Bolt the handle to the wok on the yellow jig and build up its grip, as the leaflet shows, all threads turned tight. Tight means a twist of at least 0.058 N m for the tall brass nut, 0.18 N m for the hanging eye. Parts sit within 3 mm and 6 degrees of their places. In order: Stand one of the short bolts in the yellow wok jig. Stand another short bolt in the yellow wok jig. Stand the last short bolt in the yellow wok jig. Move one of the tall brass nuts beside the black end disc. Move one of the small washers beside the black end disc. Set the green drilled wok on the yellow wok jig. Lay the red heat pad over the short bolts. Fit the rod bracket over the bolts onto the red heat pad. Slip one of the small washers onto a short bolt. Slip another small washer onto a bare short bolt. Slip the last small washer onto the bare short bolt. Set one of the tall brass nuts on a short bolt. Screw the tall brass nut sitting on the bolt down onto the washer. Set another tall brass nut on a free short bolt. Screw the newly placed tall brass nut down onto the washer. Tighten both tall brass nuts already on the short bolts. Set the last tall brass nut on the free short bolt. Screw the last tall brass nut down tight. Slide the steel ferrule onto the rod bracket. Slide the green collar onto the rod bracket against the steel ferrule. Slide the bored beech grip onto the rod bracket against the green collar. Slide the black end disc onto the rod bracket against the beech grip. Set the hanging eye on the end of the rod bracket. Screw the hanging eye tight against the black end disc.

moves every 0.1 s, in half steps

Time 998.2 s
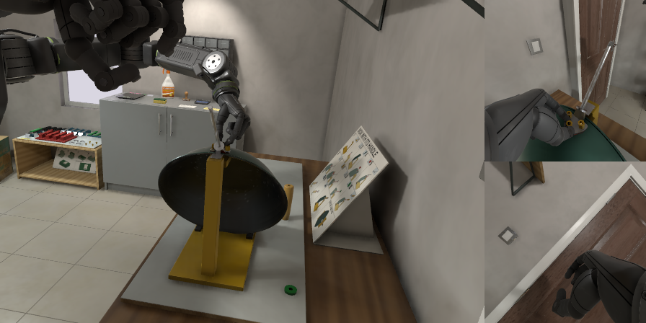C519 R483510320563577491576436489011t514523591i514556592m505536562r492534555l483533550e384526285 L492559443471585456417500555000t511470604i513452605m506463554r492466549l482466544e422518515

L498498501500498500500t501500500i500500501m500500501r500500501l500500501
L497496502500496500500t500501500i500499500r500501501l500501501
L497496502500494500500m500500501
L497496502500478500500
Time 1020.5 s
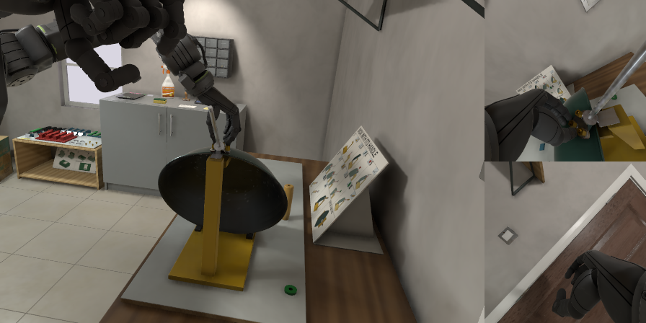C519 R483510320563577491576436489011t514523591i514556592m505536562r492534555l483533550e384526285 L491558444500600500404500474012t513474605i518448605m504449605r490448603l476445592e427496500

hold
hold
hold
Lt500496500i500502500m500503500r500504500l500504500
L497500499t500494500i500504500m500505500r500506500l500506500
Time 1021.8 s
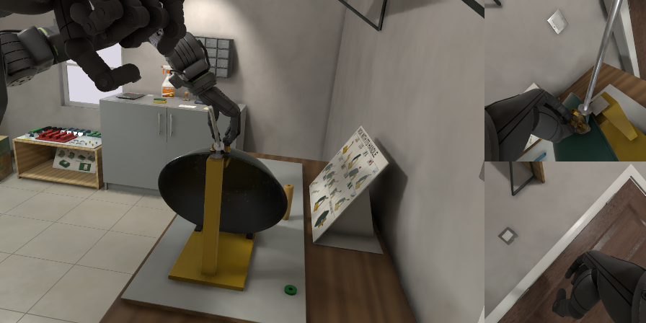C519 R483510320563577491576436489011t514523591i514556592m505536562r492534555l483533550e384526285 L491559444499600501401499511002t512468604i518450605m504456604r490458602l477456592e424501507

L499498503499550498500t501493498
hold
Lt501494498
Lt501496499i499504499
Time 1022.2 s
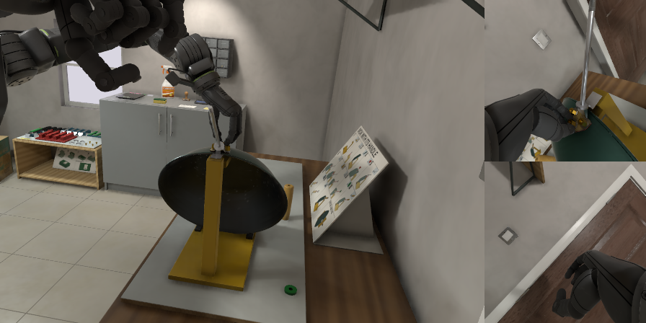C519 R483510320563577491576436489011t514523591i514556592m505536562r492534555l483533550e384526285 L492558444500600500407500537002t513468605i518450606m504455604r490458602l477456592e422503511

hold
hold
L498498501500498500500t500497499i500502499
L498498501500496500500t500499500i501500500
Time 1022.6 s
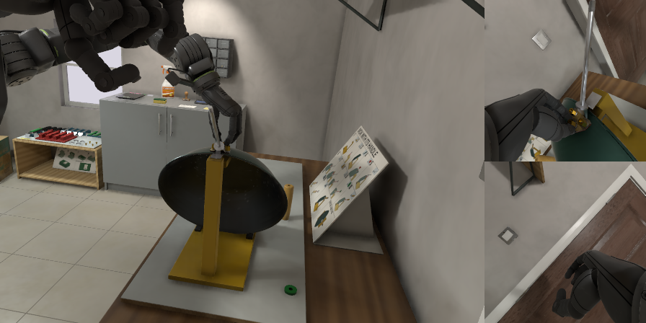C519 R483510320563577491576436489011t514523591i514556592m505536562r492534555l483533550e384526285 L492558444500600500407500537003t513468605i518450606m504455604r490458602l477456592e422503511

L498498501500494500500t500501500i500499500m500499500r500499500l500499500
L498498501500488500500t500501500i500498500m500498500r500498500l500498500
L497498499500458500500t500502500i500497500m500497500r500497500l500497500
L494498499500424500500t500503500i500496500m500496500r500496500l500496500
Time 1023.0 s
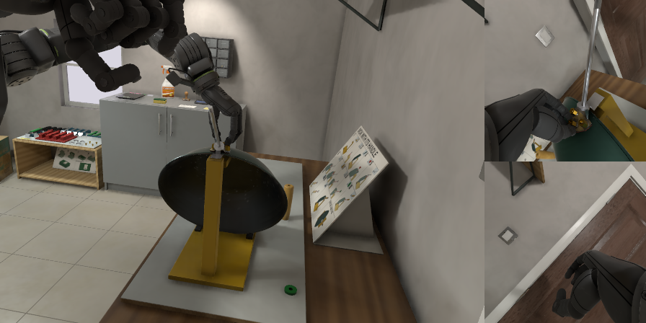C519 R483510320563577491576436489011t514523591i514556592m505536562r492534555l483533550e384526285 L492558444500600500404500528007t512470605i518448606m504454604r490456602l477455592e423503510

L494498499500398500500
L497498499500394500500t500503500i500501500m500497501r500493500l499493500e538468431
L497498499501422497500m500497501l500494500
L497496499501458497500l500495500
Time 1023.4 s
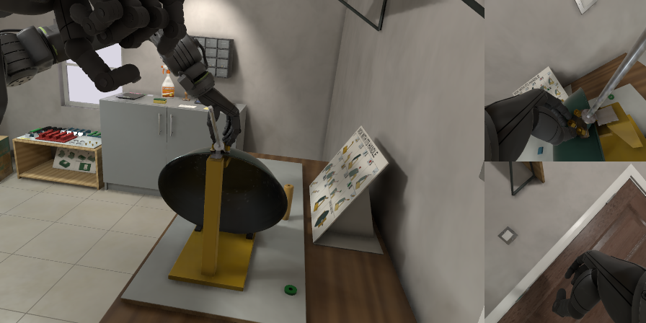C519 R483510320563577491576436489011t514523591i514556592m505536562r492534555l483533550e384526285 L491558444499600500402499478012t512473605i518446606m504450605r490451602l477450592e428498501

Lt500500499
hold
hold
hold
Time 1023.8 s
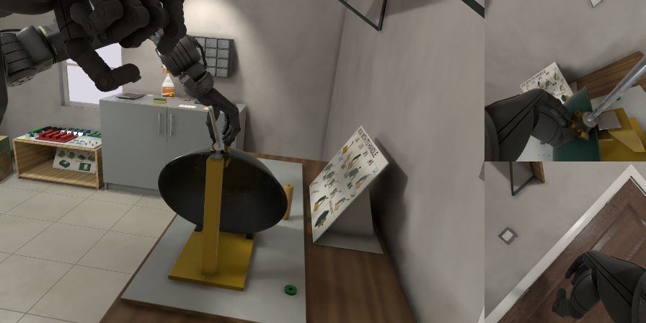C519 R483510320563577491576436489011t514523591i514556592m505536562r492534555l483533550e384526285 L491558444500600500406500467012t512473604i518448606m504448605r490448602l477446592e428497499

L498500501
Lt500496501i500506500m500505500r500504501l500506500
L498502501
Lt501495500i500507500m500505500r500504500l500506500
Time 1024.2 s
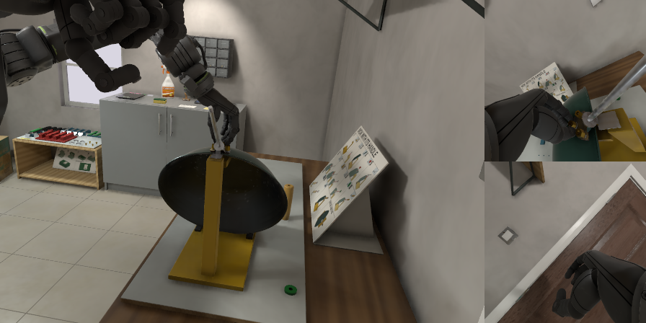C519 R483510320563577491576436489011t514523591i514556592m505536562r492534555l483533550e384526285 L491558444500600500406500467008t512472605i518451606m504452606r490451603l477450592e428497499

Lt501499499i500501499m500506499r500506500l500506500
Lm500505500r500506500
Lt501492498i499506498m500500499r500507500l500505500
Lt501489497i499508498m500499499
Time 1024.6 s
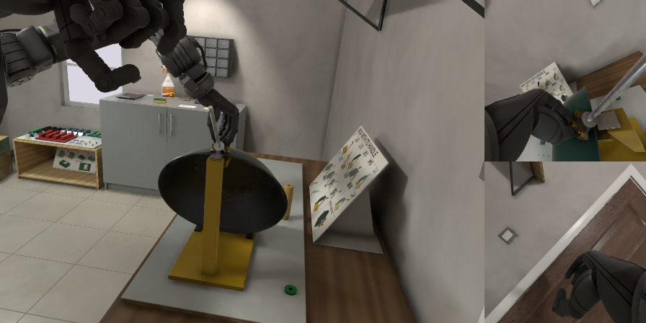C519 R483510320563577491576436489011t514523591i514556592m505536562r492534555l483533550e384526285 L491558444500600500406500467004t512471604i518451606m504457605r490457603l476456592e429497499

Lt501490498
Lt501495499i500507498m500499500
hold
Lt502496499
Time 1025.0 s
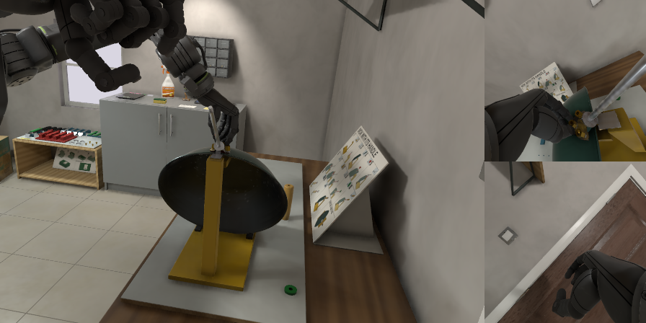C519 R483510320563577491576436489011t514523591i514556592m505536562r492534555l483533550e384526285 L491558444500600500406500467002t511469604i519452606m504455604r490460602l477458592e428497499

Li499506498
hold
L497500499500504500500
L497500499500524500500
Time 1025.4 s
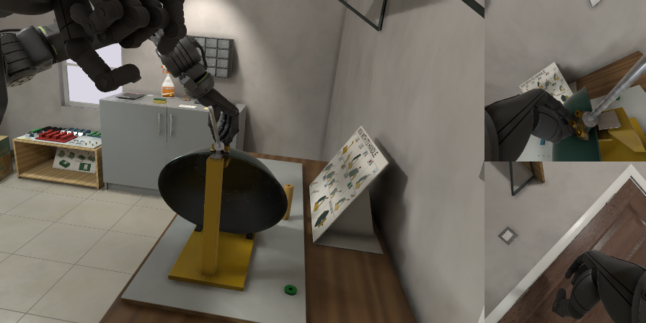C519 R483510320563577491576436489011t514523591i514556592m505536562r492534555l483533550e384526285 L491558444500600500405500468002t511469604i518452606m504455604r490460602l477458592e428497499

L497500499500546500500
L497500499500564500500
L498500501500572500500e476520543
L497500499500574500500
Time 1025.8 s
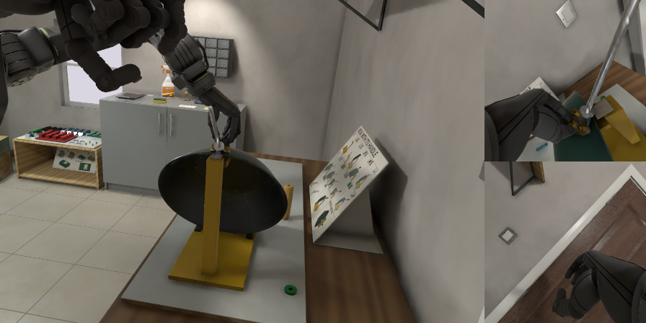C519 R483510320563577491576436489011t514523591i514556592m505536562r492534555l483533550e384526285 L491559444500600500400500504002t511468604i518452606m504455604r490460602l477458592e425500505

L499500498500574500500
L499500498500574500500t503495499
L499500498499570498500t503494498
L497500499499550498500i499507497
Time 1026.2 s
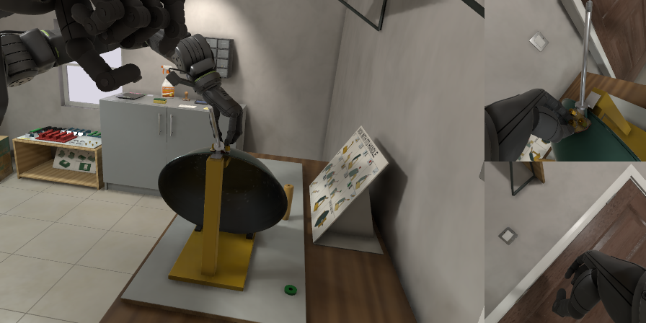C519 R483510320563577491576436489011t514523591i514556592m505536562r492534555l483533550e384526285 L492559444500600501409499540002t511468604i518452606m504455604r490460602l477458592e422504511

hold
L496500498500510500500i500507498
hold
hold
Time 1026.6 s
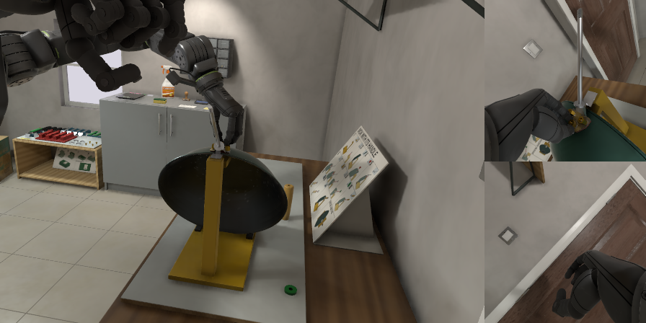C519 R483510320563577491576436489011t514523591i514556592m505536562r492534555l483533550e384526285 L492559444501600500414500551002t512468604i518452606m504455604r490460602l477458592e422506512

hold
L496500501t501497499i500504499
Lt500501500i499500500
L496498501501496502500i500499500m500499500r500499500l500499500
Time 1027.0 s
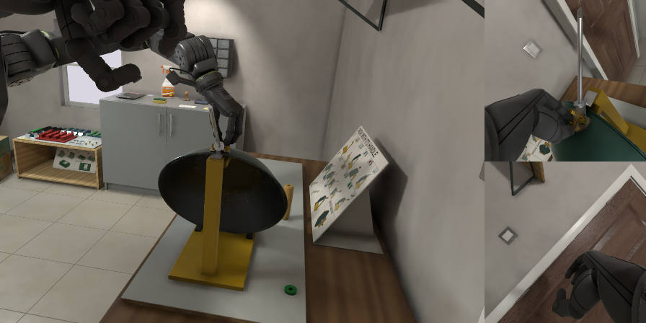C519 R483510320563577491576436489011t514523591i514556592m505536562r492534555l483533550e384526285 L492559444500600500414500551003t511469604i518452606m504455604r490460602l477458592e422506512

L497498502501486502500t500502500i500498500m500498500r500498500l500498500e503490493
L497498502500458500500t501502500i500498500m500497500r500497500l500497500
L497500499500430500500t501503500i500497500m500496500r500496500l500496500
L496498498500410500500i500496499e523466458
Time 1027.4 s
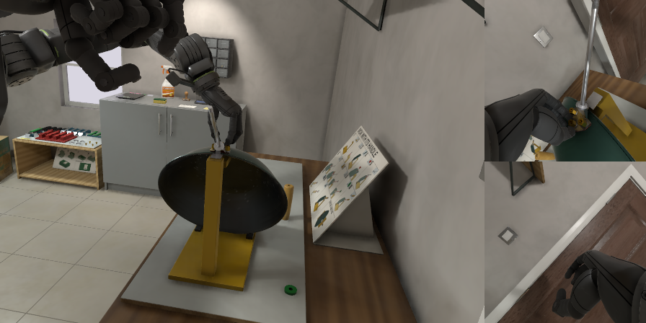C519 R483510320563577491576436489011t514523591i514556592m505536562r492534555l483533550e384526285 L491559444499600500404499527009t512471604i518449606m504451604r490457602l477455592e422504510

L496498498500400500500i500496499
L497498499499396498500i500498499m500498500r500494500l500495500
L497498499501402497500m500498501r500492500l500494500e535462426
L498496501502430499500t501501500i500501500l500493500
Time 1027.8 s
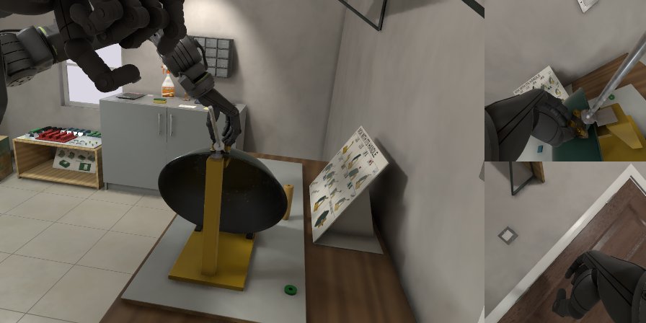C519 R483510320563577491576436489011t514523591i514556592m505536562r492534555l483533550e384526285 L491559443499600499404499470012t512472604i518447605m504449605r490450602l477449592e427498501

L497496502502462499500
Li500501500
hold
Lt501502501
